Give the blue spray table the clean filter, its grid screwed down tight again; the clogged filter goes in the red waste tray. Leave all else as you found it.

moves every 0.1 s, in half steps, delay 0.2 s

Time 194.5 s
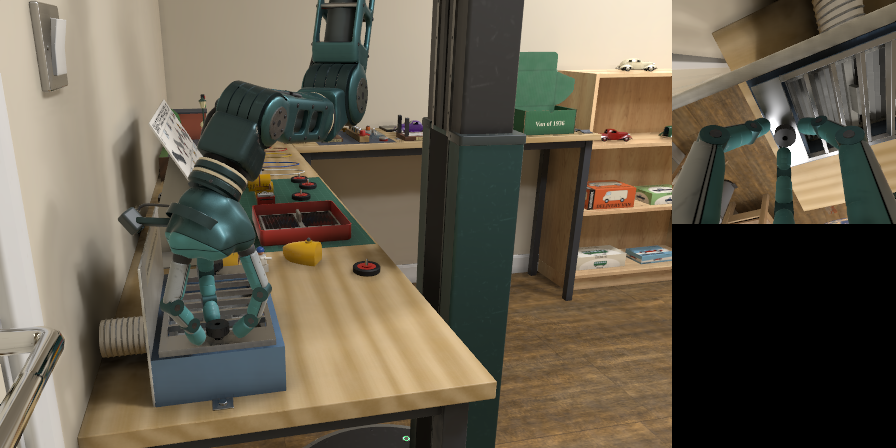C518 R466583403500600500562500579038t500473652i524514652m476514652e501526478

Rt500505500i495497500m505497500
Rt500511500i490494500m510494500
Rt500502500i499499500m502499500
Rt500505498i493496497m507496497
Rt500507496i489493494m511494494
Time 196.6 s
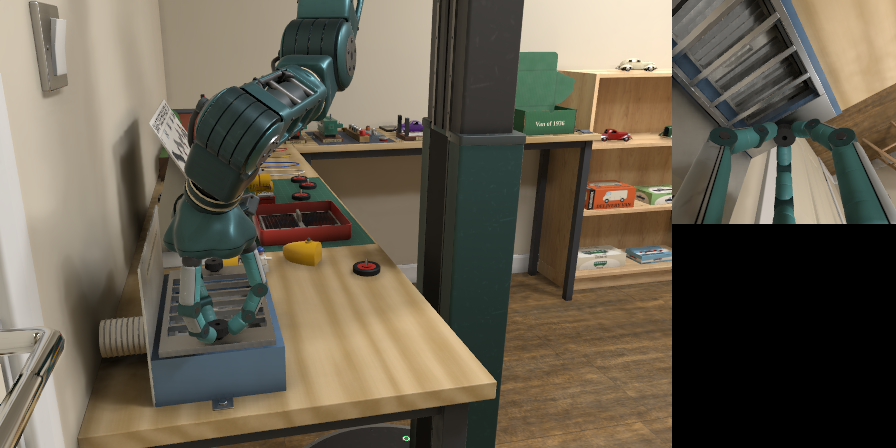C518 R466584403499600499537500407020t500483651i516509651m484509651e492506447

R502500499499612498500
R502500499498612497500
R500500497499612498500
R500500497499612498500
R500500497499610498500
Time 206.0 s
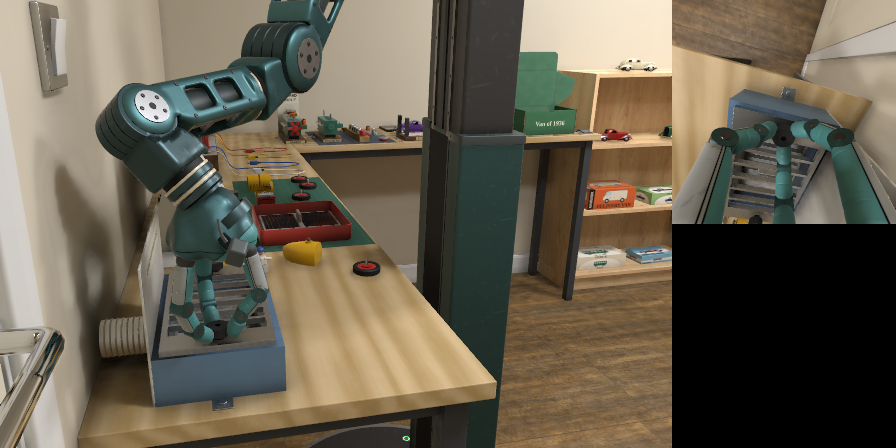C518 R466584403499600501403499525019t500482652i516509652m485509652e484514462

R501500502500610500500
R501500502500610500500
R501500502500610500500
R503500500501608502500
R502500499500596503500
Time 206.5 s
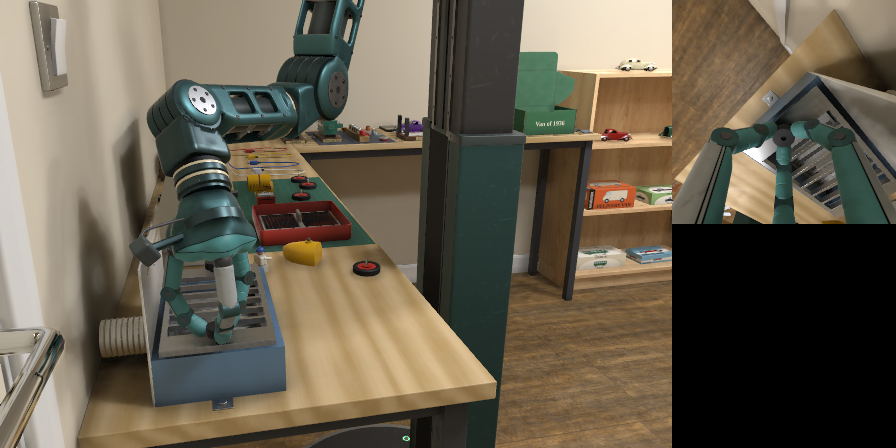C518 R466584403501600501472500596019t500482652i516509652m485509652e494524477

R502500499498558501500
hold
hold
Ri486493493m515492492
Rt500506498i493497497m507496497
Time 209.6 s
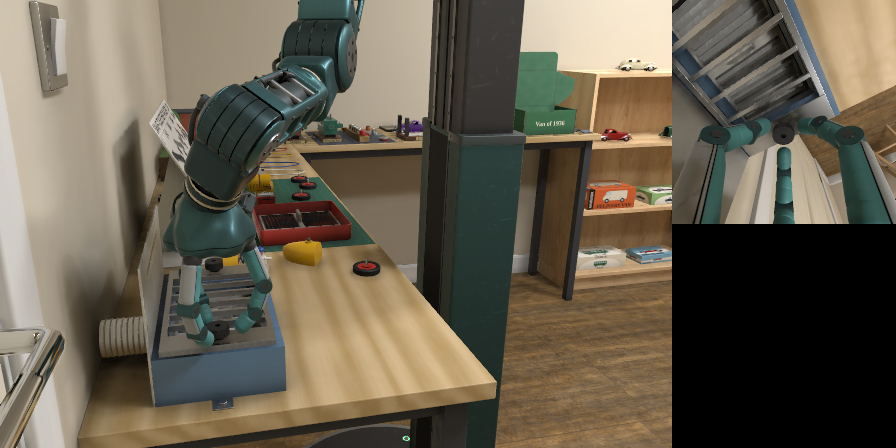C518 R466583403501600500581499441037t500473652i523513652m477513652e497514455

R500502503498390501500
R500502503498390501500
R500500503500390500500
R501502502500392500500
R500504500498398501500
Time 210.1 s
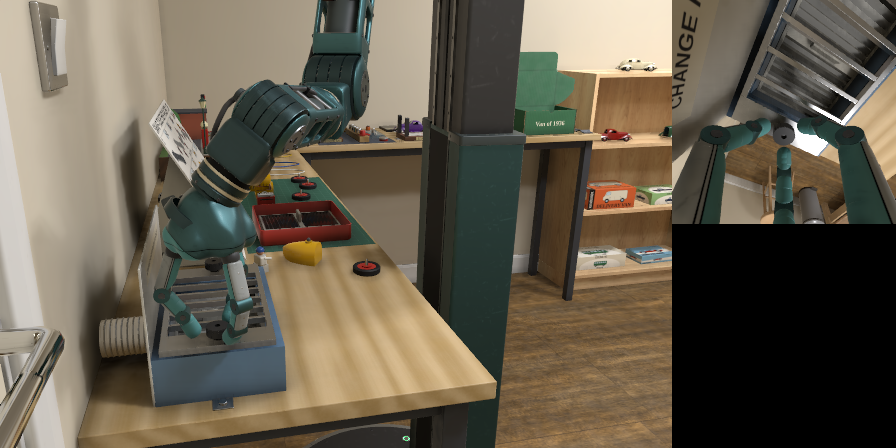C518 R466583403501600501592499538037t500473652i523513652m477513652e501524473

R497504500498430501500
R497502500498472501500
hold
R500500500500500500500
hold
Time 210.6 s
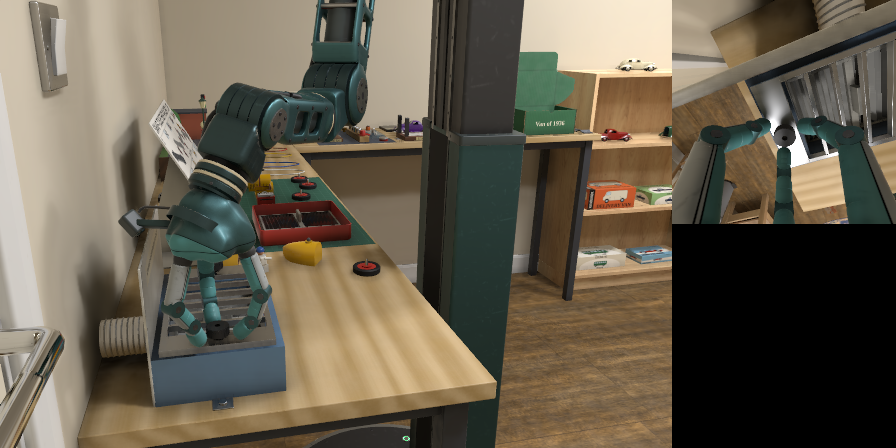C518 R466584403500600500562500579037t500473652i523513652m477513652e501526478

Rt500501500i499499500m501499500
Rt500507500i494497500m506496500
Rt500511500i490494500m510494500
Rt500511500i490494500m510494500
Rt500507497i491495496m509495496
R501500502t500518489i476486483m524486483
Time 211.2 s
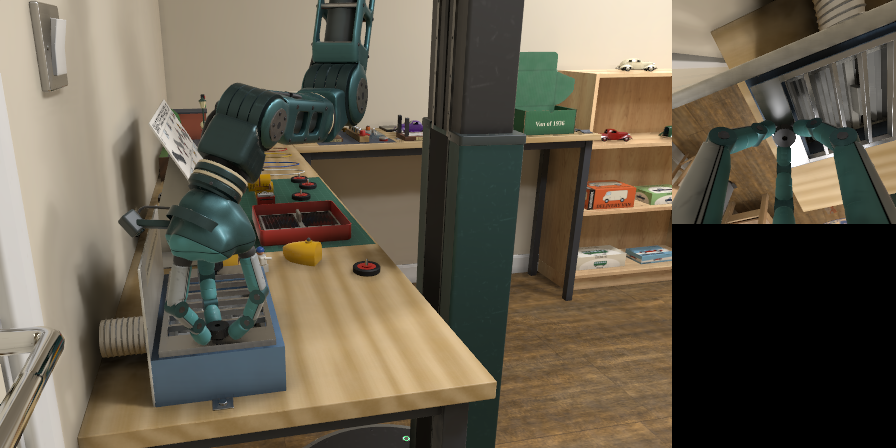C518 R466584403500600500562500579021t500482653i517510653m483510653e501526478

Rt500530479i464479467m536479467
R501498502500518500500t500533477i461478464m539478464
R500496503500542500500t500532477i460477462m539478463
R500496503500570500500
R502496503500594500500
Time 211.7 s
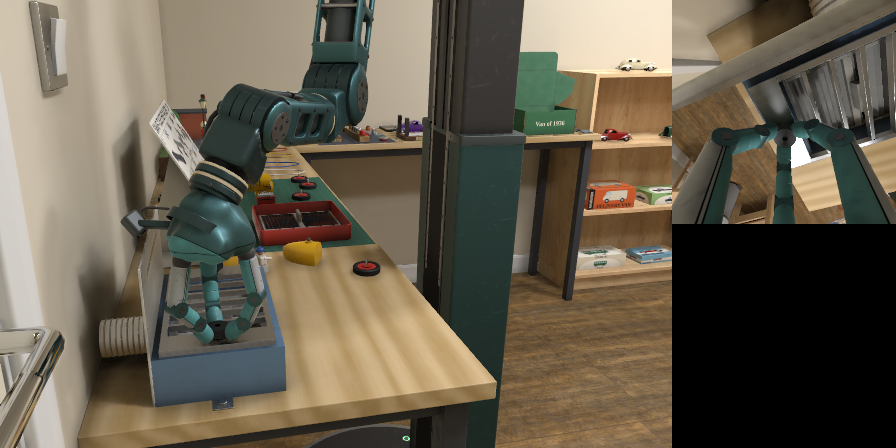C518 R466584403500600500577500564017t500484651i516509651m486508651e501525477

R502496503500608500500
R502496503500612500500
R502496503501614502500
R504496502503614500500
R503496500502612499500
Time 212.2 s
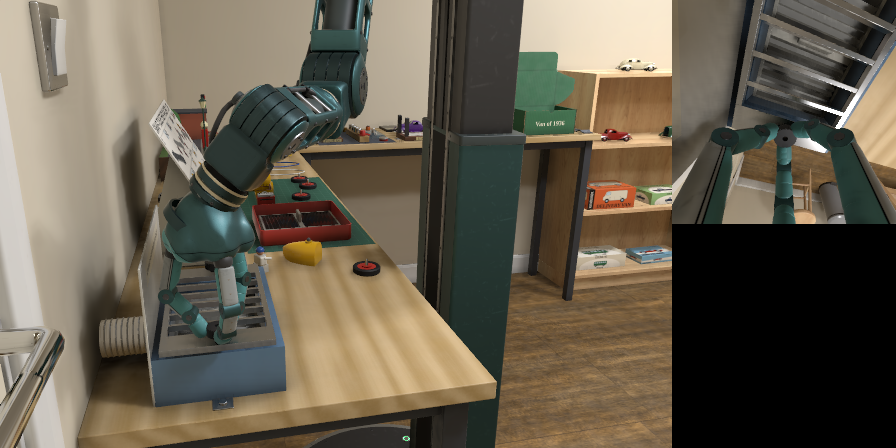C518 R465584403501600499598499480017t500484651i516509651m486508651e500519464

R503496500500612500500
R503496500500612500500
R504496499502612499500
R503496498502614499500
R503496498500612500500
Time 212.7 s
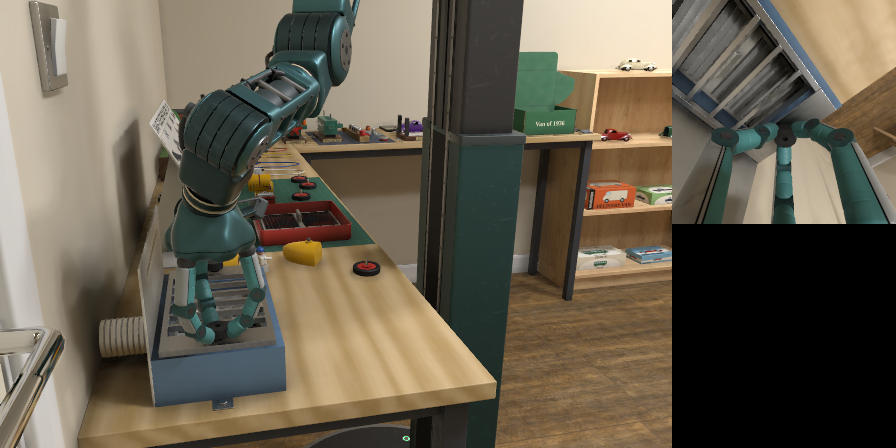C518 R465584403500600499523499403017t500484650i516509651m486508651e491505446

R503496498497612500500
R503496498499612498500
R502496496500612497500
R500496497500612497500
R499496496499612498500
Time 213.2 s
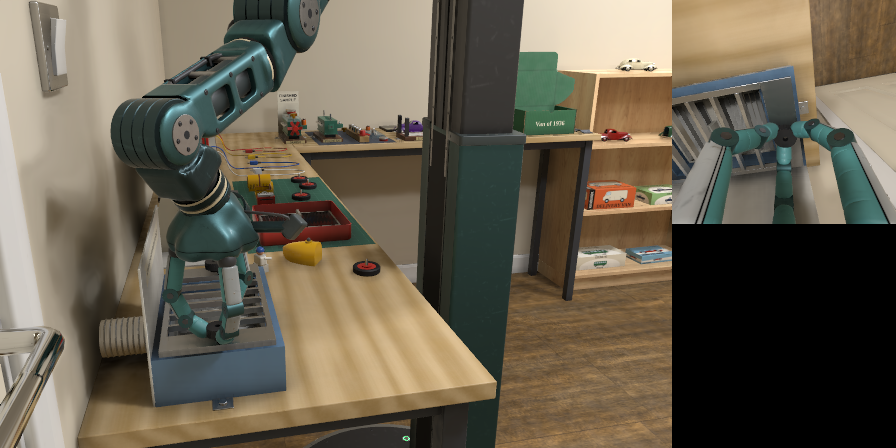C518 R466584404499600500436499423017t500484650i516509651m486508651e481498444

R499496496500614500500
R499496498500614500500
R497496502499612498500
R499494506499578498500t500530480i463479465m542477462
R499494506499534498500
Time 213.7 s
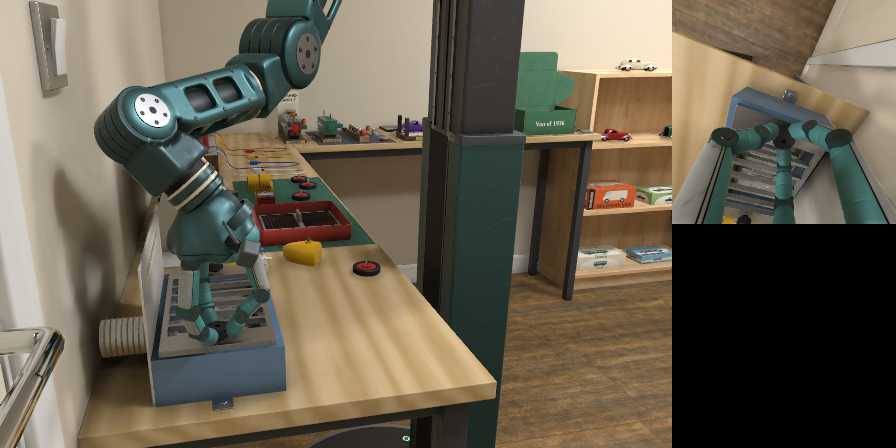C518 R466584402500600501401499514017t500485650i513507650m483510652e483513460

hold
R502496506498506501500
hold
hold
Rt500526484i467482472m538478469
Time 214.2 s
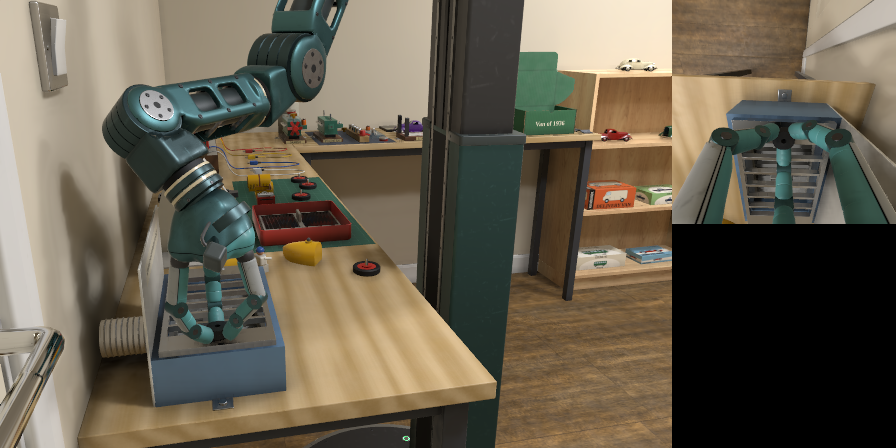C518 R466584402500600500404500527017t500485650i513508651m483510652e484515463

Rt500512494i484491490m518490490
R499496506t500499500i500500501m500500501
Rt500499500i501500500m499500500
Rt500498499i501500499
Rt500499499i501500498m499500499
R498500504t500496500i502501499m497502499
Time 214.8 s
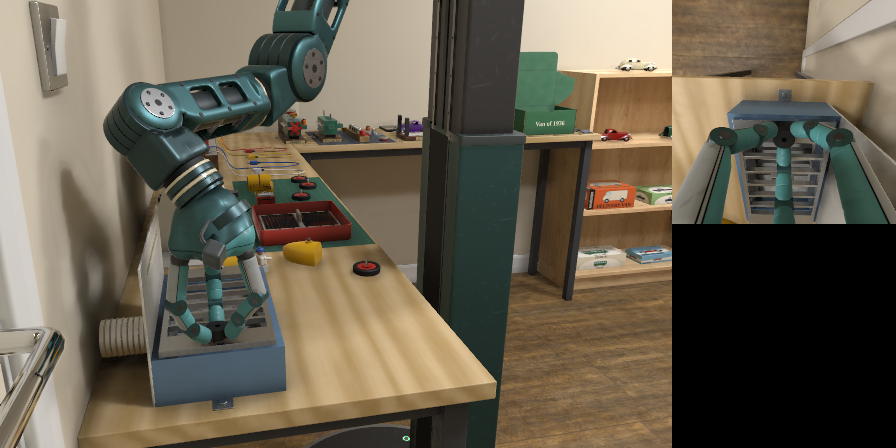C518 R466584403500600500404500529023t500482650i516509652m481511653e484515463

Rt500487502i510506500m491505500
Rt500486502i513507500
Rt500491501i509505501
Rt500497501
hold
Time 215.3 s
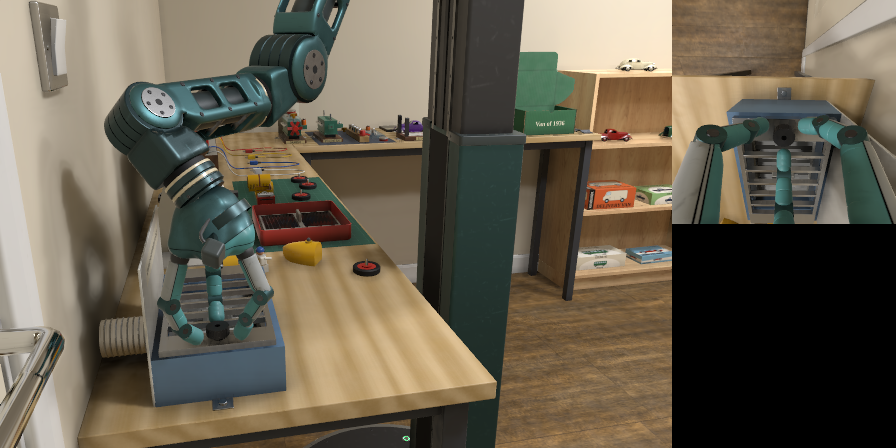C518 R466584403500600500404500529047t500468652i528516652m473516652e484515463

hold
R500498500
R500496500
R503482500
R506464501500502500500
R529454506500520500500
R562454515500542500500
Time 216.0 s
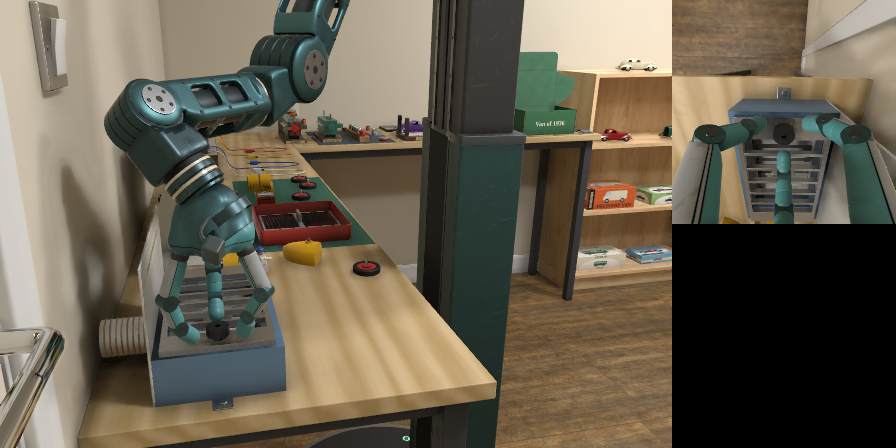C518 R466581403500600500404500529048t500468653i528516652m472516653e485516464

R591460521500558500500
R603464524500566500500
R591470521502560499500
R569478514499546498500
R537490508499526498500
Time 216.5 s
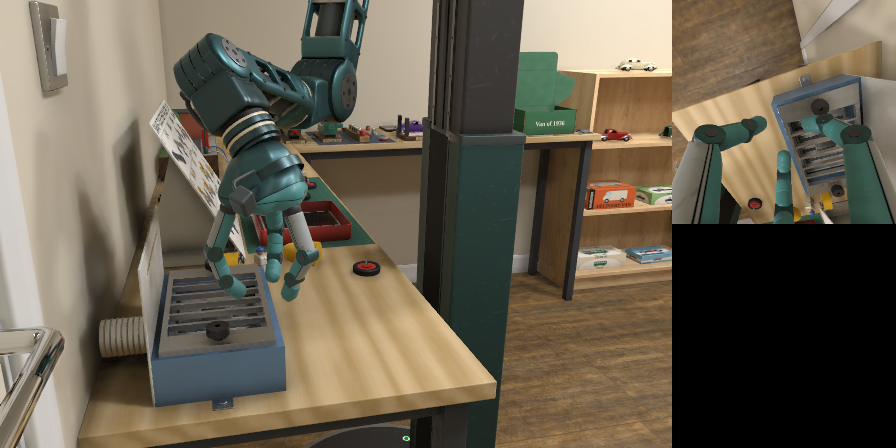C518 R486570408499600500427499568048t500468653i528516652m472516653e500526480

R514498502
R500500500502502499500
R500500500
hold
hold
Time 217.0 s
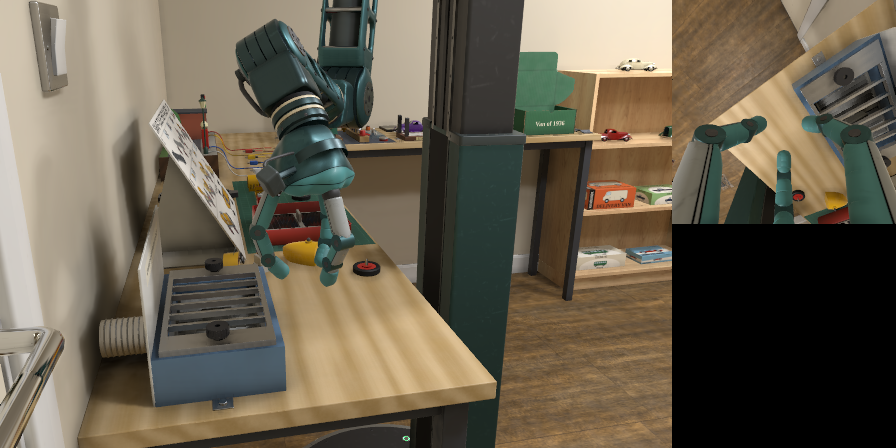C518 R493568409500600500439500579048t500468653i528516652m472516653e503527483

hold
hold
hold
hold
hold
